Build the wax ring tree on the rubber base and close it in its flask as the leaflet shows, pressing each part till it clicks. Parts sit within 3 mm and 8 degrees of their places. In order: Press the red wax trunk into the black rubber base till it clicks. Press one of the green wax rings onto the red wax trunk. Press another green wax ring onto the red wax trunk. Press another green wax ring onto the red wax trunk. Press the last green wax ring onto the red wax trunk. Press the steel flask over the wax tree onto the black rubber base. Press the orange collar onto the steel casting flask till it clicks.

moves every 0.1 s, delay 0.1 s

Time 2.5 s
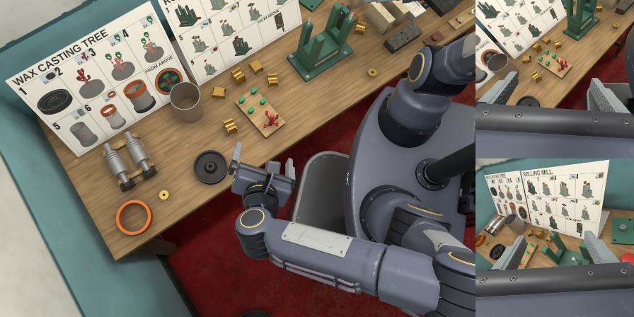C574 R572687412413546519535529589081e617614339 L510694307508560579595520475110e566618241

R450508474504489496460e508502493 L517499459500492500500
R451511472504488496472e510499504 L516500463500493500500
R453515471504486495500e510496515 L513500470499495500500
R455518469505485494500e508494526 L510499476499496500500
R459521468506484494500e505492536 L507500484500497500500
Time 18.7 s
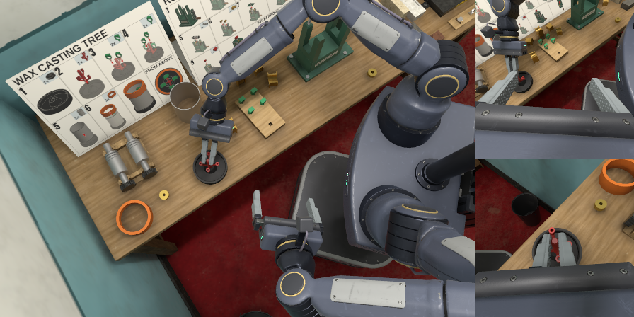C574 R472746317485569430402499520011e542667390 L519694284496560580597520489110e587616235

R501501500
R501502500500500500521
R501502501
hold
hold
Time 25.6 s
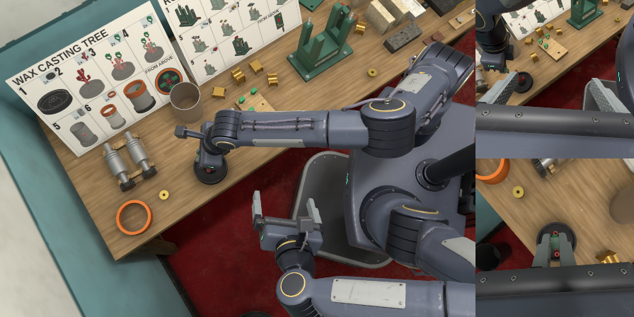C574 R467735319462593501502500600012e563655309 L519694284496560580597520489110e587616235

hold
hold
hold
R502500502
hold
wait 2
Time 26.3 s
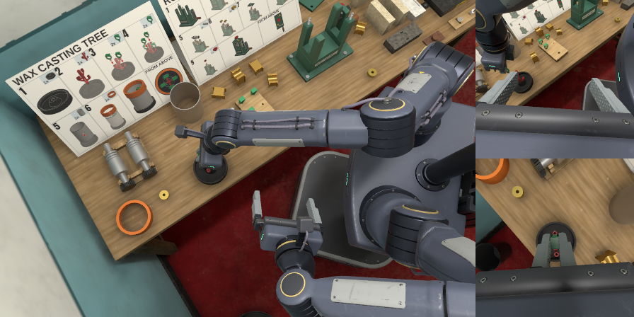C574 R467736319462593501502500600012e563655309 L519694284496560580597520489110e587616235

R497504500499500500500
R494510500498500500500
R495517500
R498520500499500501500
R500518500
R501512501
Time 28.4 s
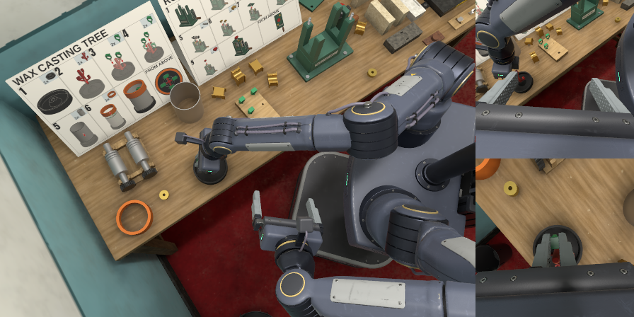C574 R465749319462593499502502600012e557661310 L518694284496560580597520490110e587616235

R502497500
hold
hold
R501500501
R501502501499500500515
R501502501499500500512
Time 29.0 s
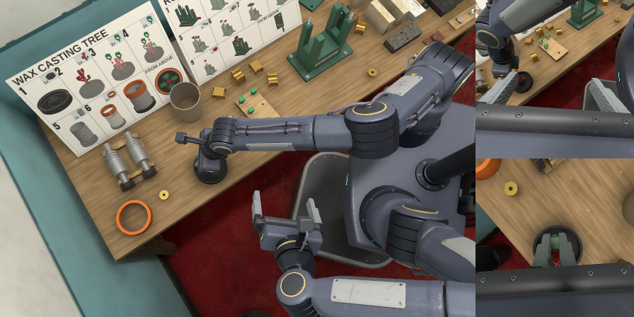C574 R465748319462592499502502600012e558661310 L519694284496560580597520489110e587616235

hold
hold
R501498500
R501492500
R502483501500499500500
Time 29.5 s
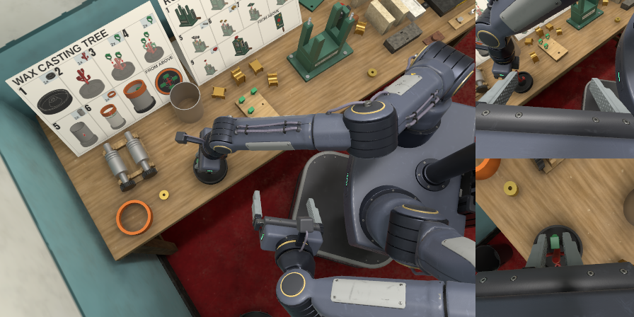C574 R465749319462593498502502600024e557661311 L519694284496560580597520489110e587616235

R505472505500498500500
R508466512500497500504
R517474526501492500500
R527486539501487500500e509465525
R533495546501485500500
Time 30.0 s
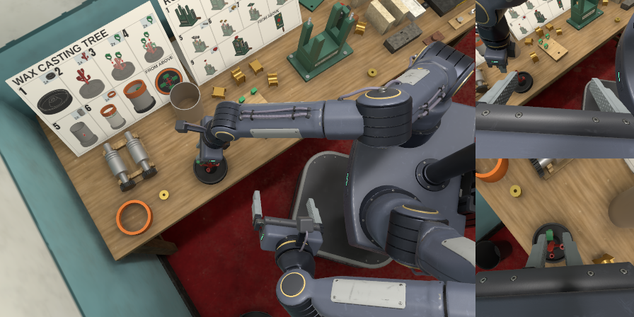C574 R468736324462592497496502600024e561651315 L519694284496560580597520489110e587616235

R533499546500485500500
R533500546500484500500
R534499548501484500500
R534499548501484500500
R533499547501484499500
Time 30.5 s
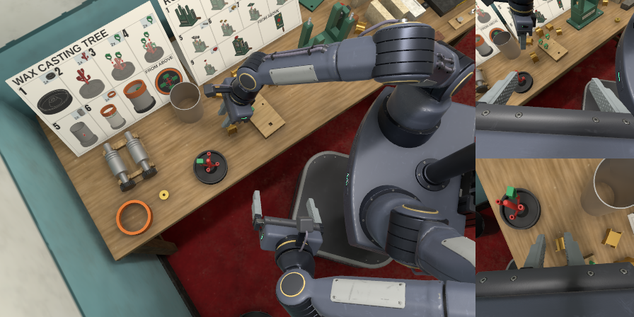C574 R485735348464592487468501595028e565633337 L519694284496560580597520489110e587616235

R533500547501484499500
R533502546501485500500
R530511541500486500500
R525520535500488500500e494505534
R517527523500492499500e488511524
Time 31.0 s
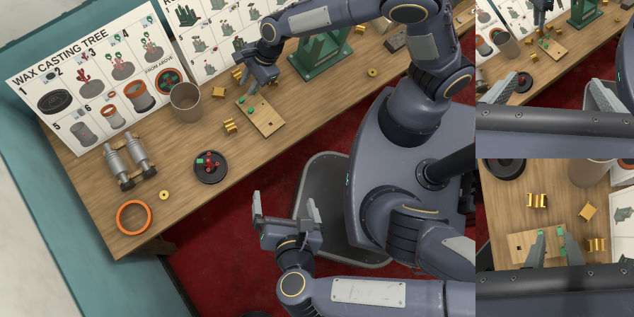C574 R501737372468593479444500583028e568626362 L519694284496560580597520489110e587616235

R510528512
R504522505500499500500
R502515502
R501507500
hold
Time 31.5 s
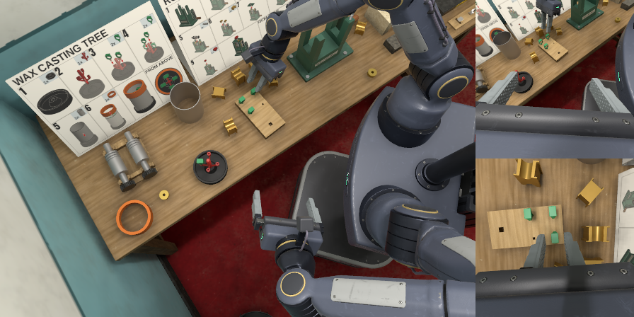C574 R505749378471593476438500578028e562631371 L519694284496560580597520489110e587616235

hold
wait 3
R500499499
hold
hold
hold
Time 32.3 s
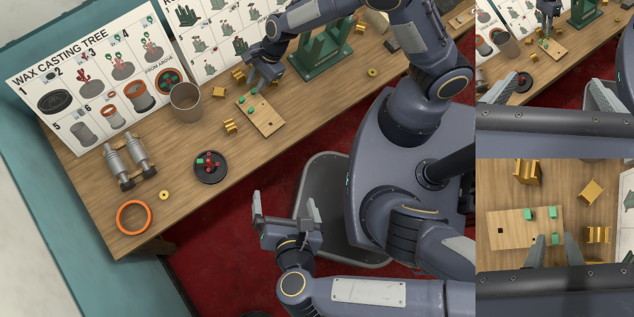C574 R505750378471593477438500578028e562631371 L519694284496560580597520489110e587616235

R501504500
R500509499
R500514499
R500516499501500500500
R500513500
R500508500
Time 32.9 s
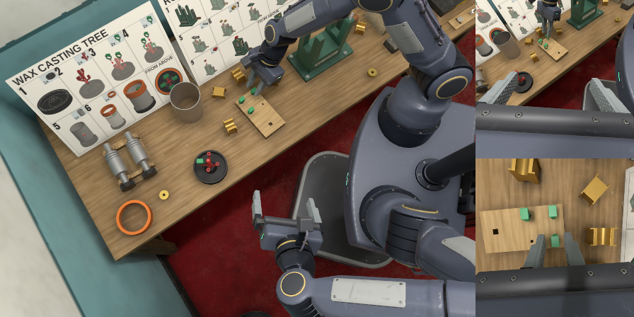C574 R505755378471593477438500578028e559634372 L519694284496560580597520489110e587616235

R501504500
hold
hold
R501499500500500500472
hold
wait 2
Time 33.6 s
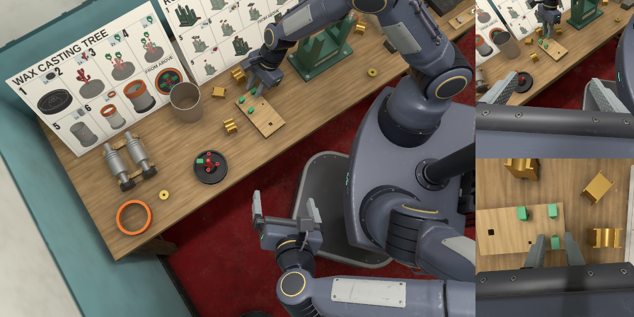C574 R505758377471593477438500578028e558636373 L519694284496560580597520489110e587616235

hold
hold
R501498501
R501492500
R500483500
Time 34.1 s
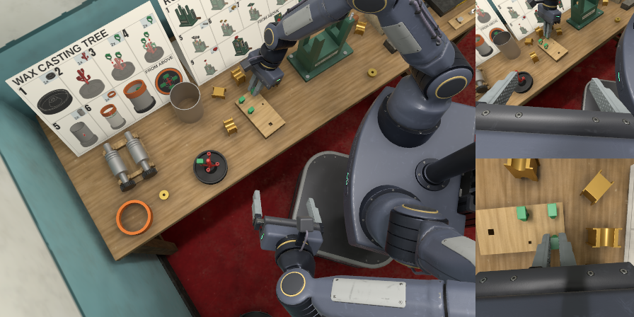C574 R505757378471593477438500578012e558636373 L519694284496560580597520489110e587616235

R499470497
R497460493500502500500
R492457481500506500500
R486463469500511500500
R480475458500514500500
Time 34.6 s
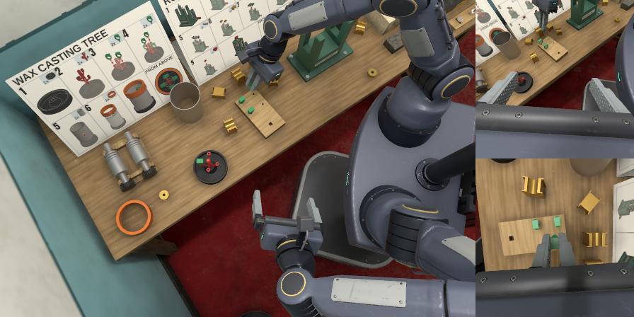C574 R502740372470593479442500582012e566628364 L519694284496560580597520489110e587616235

R477488452500516500500
R476496449500517501500
R476499449500518501500
R476500450500518501500
R476500449500517500500
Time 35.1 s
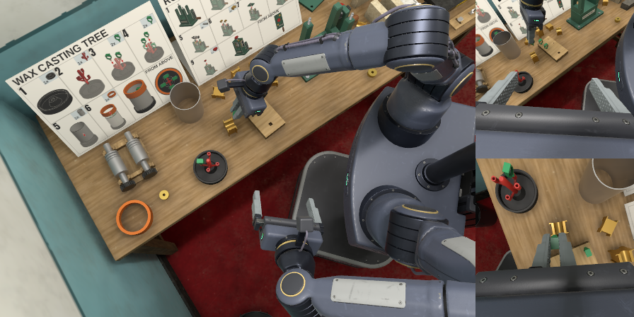C574 R490735347465593489469499595012e568630338 L519694284496560580597520489110e587616235

R478499451500516500500
R480499455499516500500
R483499463499514501500
R487500471500510501500
R492500480500507501500
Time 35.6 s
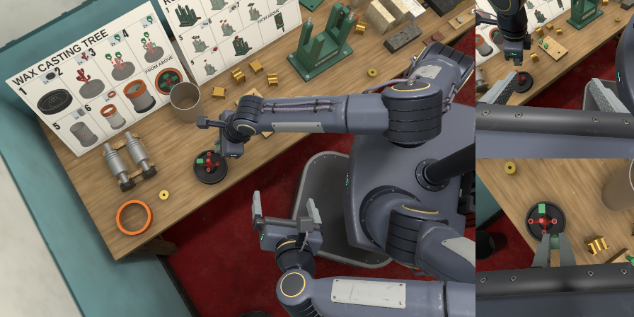C574 R479735324463593499495499600012e569644312 L519694284496560580597520489110e587616235

R495499487500505500500
R498499494
hold
hold
hold
hold
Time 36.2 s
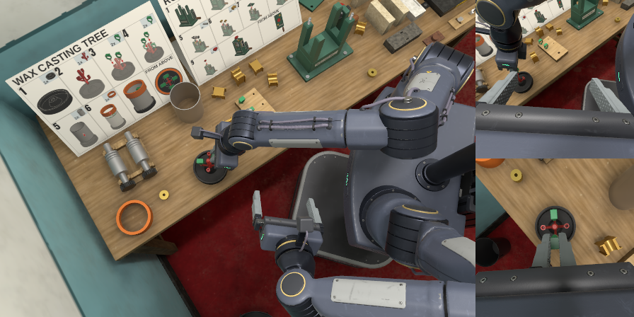C574 R477736319463593501501499600012e570650307 L519694284496560580597520489110e587616235

hold
R501499502
Re500502498
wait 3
R501505501499501500500
R501512500498501500500
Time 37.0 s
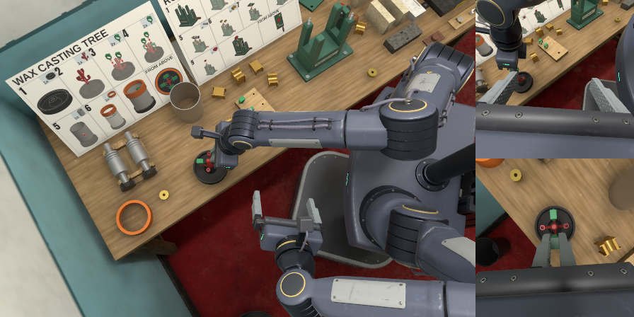C574 R477736319463593501501499600012e570650307 L519694284496560580597520489110e587616235

R501519500
R501521500
R502518501
R501511501
R501506500
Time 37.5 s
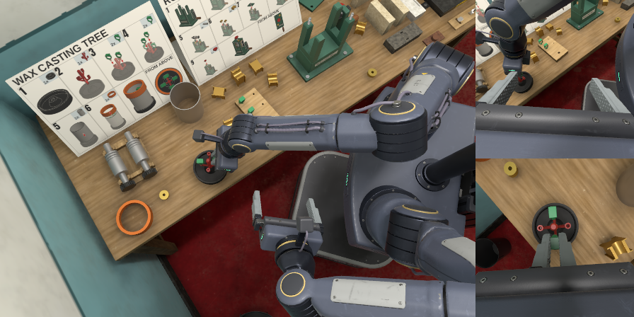C574 R477744319463593500502501600012e567653307 L519694284496560580597520489110e587616235

R501504500
R501503501
R501504501
R501505501
R502506501
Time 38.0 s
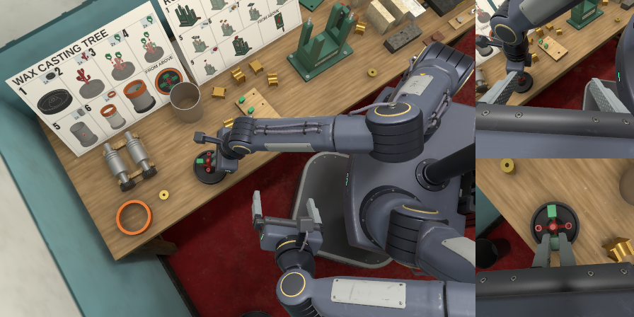C574 R477747319463593500502501600012e566654307 L519694284496560580597520489110e587616235

R502506501
R501505501
hold
hold
R501502501
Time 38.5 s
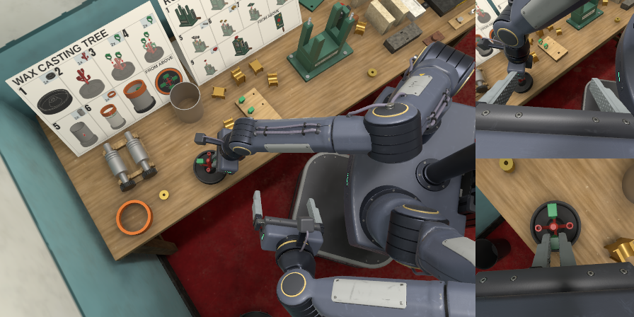C574 R477749319463593500502501600012e565655307 L519694284496560580597520489110e587616235

R501499501
R501497501
R501496501
R501496501
hold
hold
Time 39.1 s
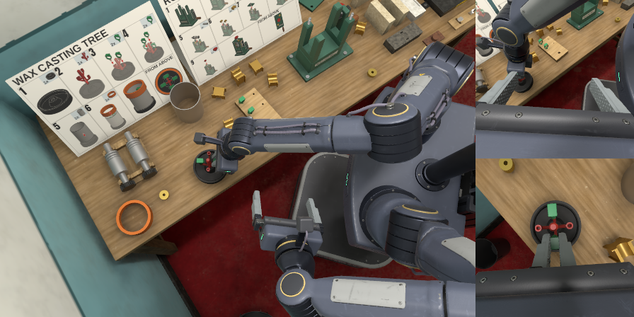C574 R477748319463593500502501600012e565655307 L519694284496560580597520489110e587616235

hold
hold
R502500501
R502502501500500501514
R501502500500500501512
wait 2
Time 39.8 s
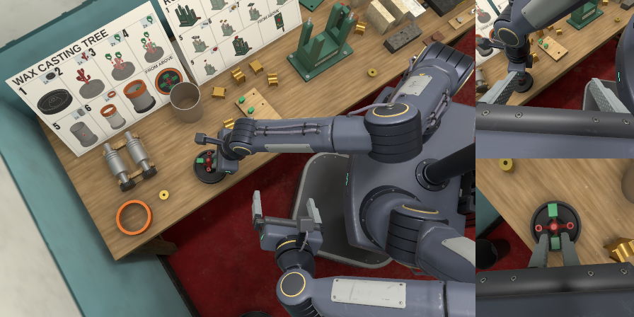C574 R477749319463593500502501600025e565655307 L519694284496560580597520489110e587616235

R501498501
R501492501
R502483502
R504472505499499500500
R507465510499496501504
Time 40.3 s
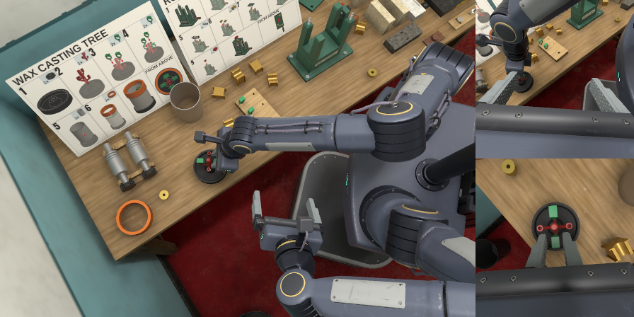C574 R477745319463593500502501600024e566653307 L519694284496560580597520489110e587616235

R514472523499490503500
R521486534499484505500e506461538
R524495540499482506500e502460553
R525498540499482506500e500463565
R526498541498481506500e499467575
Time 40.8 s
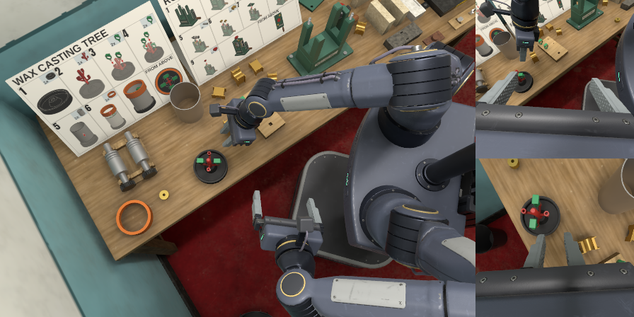C574 R485735334457590489479502598028e570636323 L519694284496560580597520489110e587616235

R526499540498481505500e501476577
R526499539499481505500
R526501540499481506500
R524509536498483506500
R521520531499485504500
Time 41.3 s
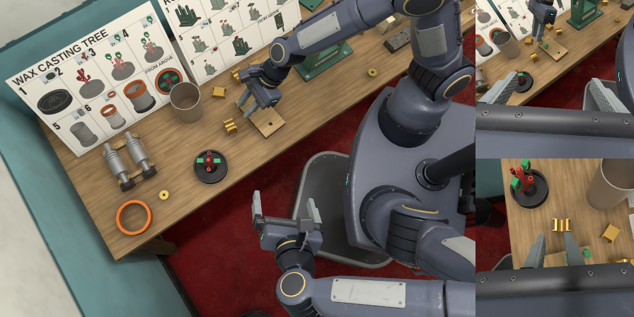C574 R498736354455584471448501585028e571624362 L519694284496560580597520489110e587616235

R514527520499490502500
R508528511500495501500
R503522504500498501500
R502514501
R502507500
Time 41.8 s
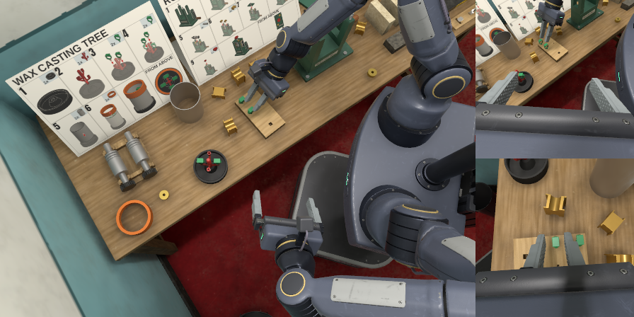C574 R503748362456582465437500578028e567630382 L519694284496560580597520489110e587616235

hold
hold
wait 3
R500499499
hold
hold
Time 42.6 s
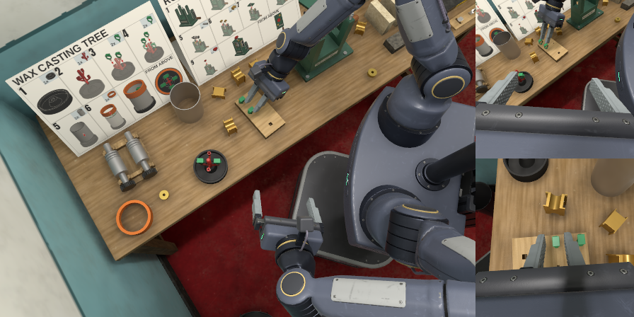C574 R503749362456582465437500578028e566632384 L519694284496560580597520489110e587616235

hold
R500504500e495503498
R500509500
R499514499
R500516500
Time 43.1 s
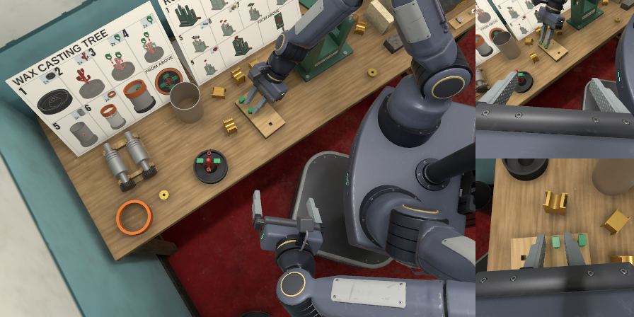C574 R503752362456583465437500578028e564633383 L519694284496560580597520489110e587616235

R500514500
R501508501
R501504500
hold
hold
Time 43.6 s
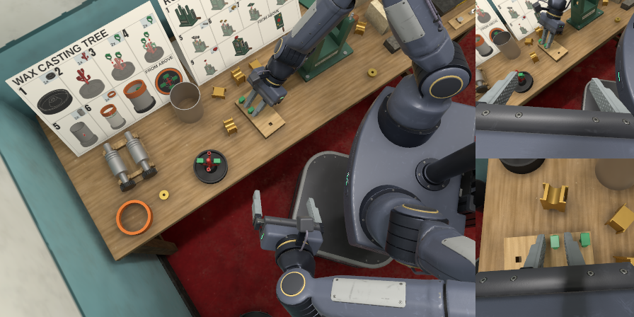C574 R502757361456582465437500578028e560638387 L519694284496560580597520489110e587616235

R501499500500500500472
hold
hold
hold
hold
hold
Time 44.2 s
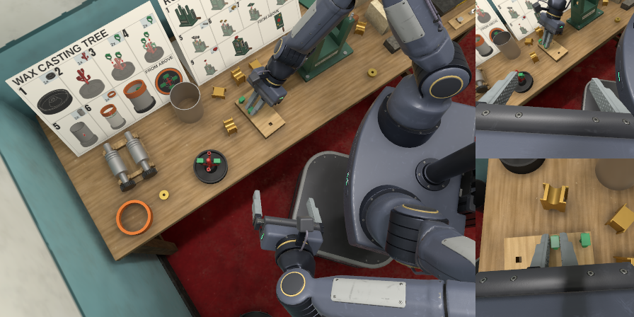C574 R502757361456583465437500578012e560638387 L519694284496560580597520489110e587616235

R501498500
R501492500
R501485500
R500474498
R498464496500502500500
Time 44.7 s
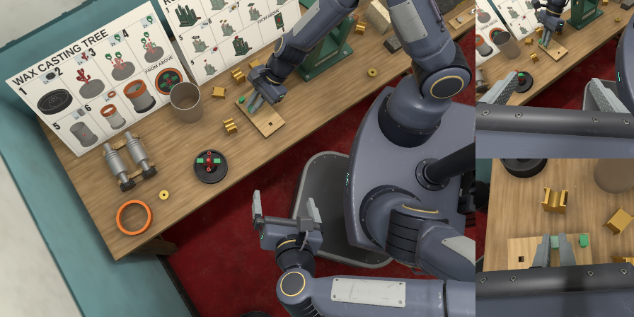C574 R502753361456582465437500578012e562635385 L519694284496560580597520489110e587616235

R492459487500506500500
R485462477500510500500
R478473467500513500500
R473484460500516500500
R472494456500518500500
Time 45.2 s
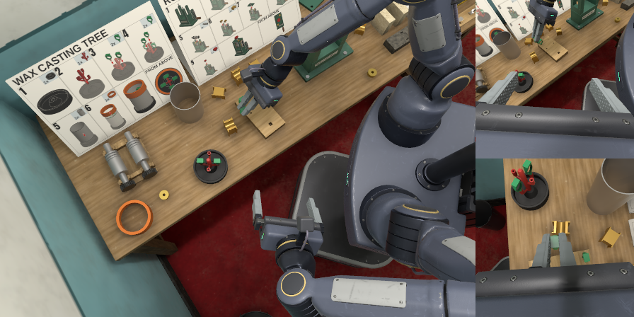C574 R495736350451583472450500587012e571625369 L519694284496560580597520489110e587616235

R472498457500519500500
R472499456500519501500
R472499458500519501500
R474499459500518501500
R477498463500516501500
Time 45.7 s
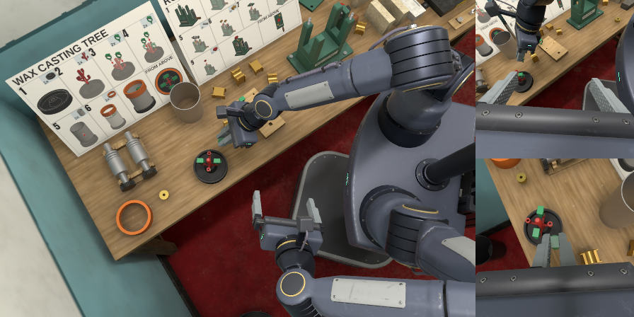C574 R480735328445583489481500598012e569632330 L519694284496560580597520489110e587616235

R481498470500513501500
R485499476500511500500
R490500484500508500500
R494500490500505501500
R498500495
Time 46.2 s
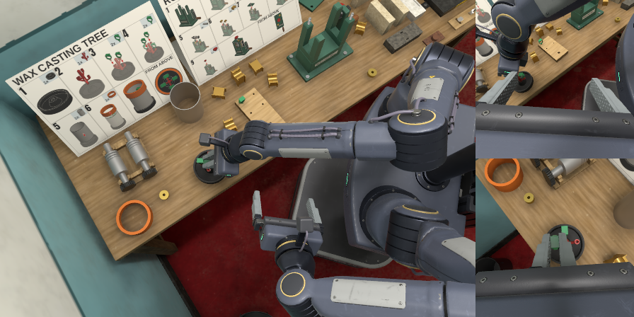C574 R471735314444583501501499600012e574651302 L519694284496560580597520489110e587616235

hold
hold
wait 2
R501499502
R501499503
hold
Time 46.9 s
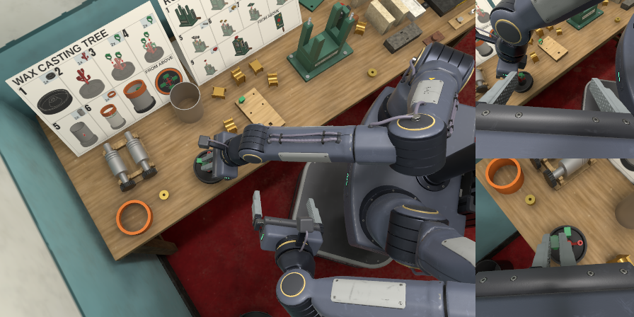C574 R471735313443582502502499600012e574653301 L519694284496560580597520489110e587616235

hold
hold
R502504500499500500500
R502509500498500499500
R501511501
R501509501499500500500
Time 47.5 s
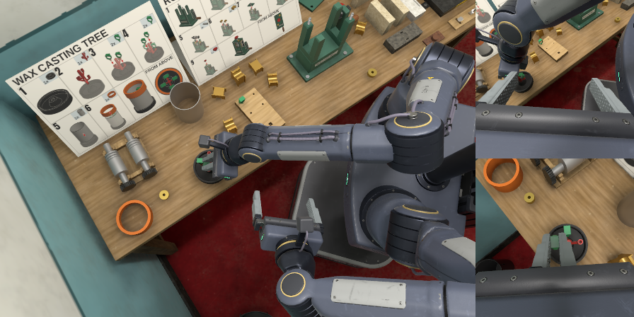C574 R471738313444583500502501600012e573653302 L519694284496560580597520489110e587616235

R501506500
R502504500
R501504501
R501504501
R501505501
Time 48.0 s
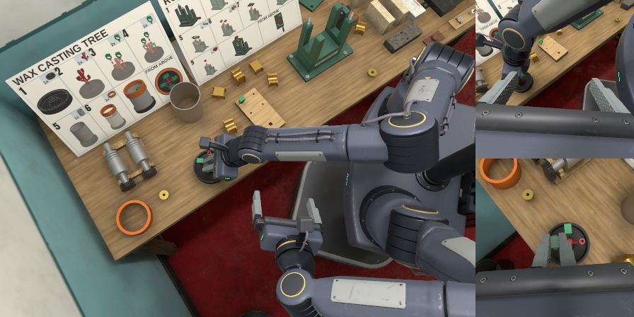C574 R471741314444583500502501600012e571654302 L519694284496560580597520489110e587616235

R501506501
R501506501
R501504501
hold
hold
R501501501
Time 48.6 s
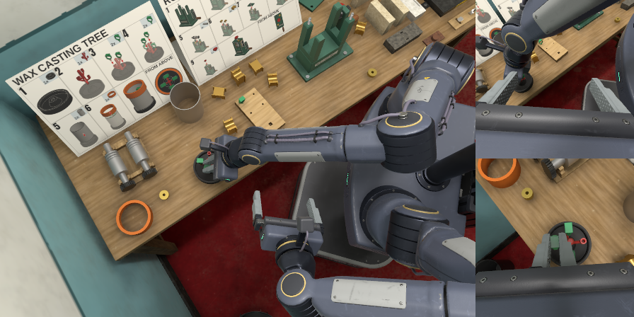C574 R471743313444583500502502600012e570655303 L519694284496560580597520489110e587616235

R501499501
R501497501
R501495501
hold
hold
hold
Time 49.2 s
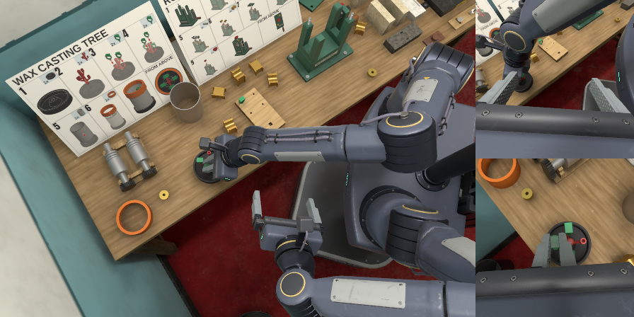C574 R471742313444583500502502600012e571654303 L519694284496560580597520489110e587616235

hold
hold
R502498501
R502498500
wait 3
R501501501
R501502501500500500515
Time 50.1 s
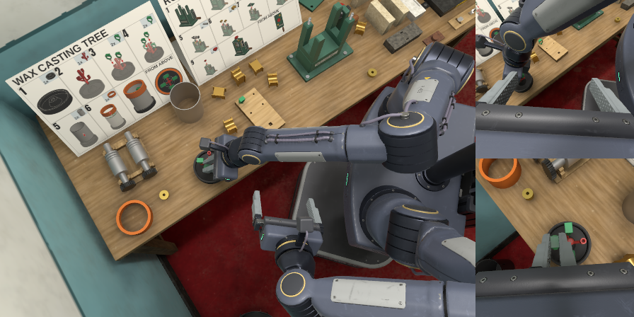C574 R471742313444583500502502600012e571654302 L519694284496560580597520489110e587616235

R501502501500500500512
hold
hold
hold
hold
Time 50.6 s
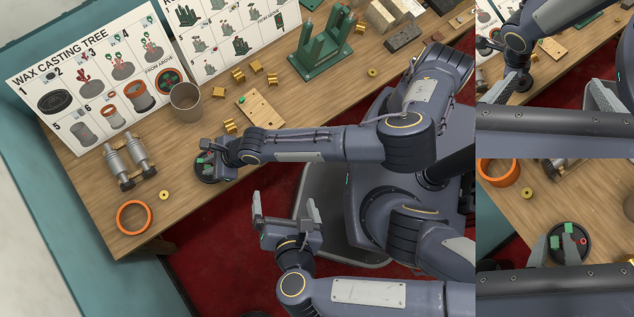C574 R471743313444583500502502600024e570655302 L519694284496560580597520489110e587616235

R502498501
R502493501
R502485501
R503475506500498500500
R506470514500495501504
R513477528500490501500e501464532
